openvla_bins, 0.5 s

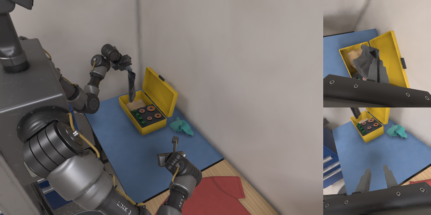R 25 220 1084, -16 3 99, 98 -10 16, 33. L -194 -230 1430, 38 30 87, 91 -26 -31, 2. Base. Camera 1072, 3 -76 -65

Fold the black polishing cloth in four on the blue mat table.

128 128 128 128 128 128 77 124 128 124 155 149 189 12 128 128 128
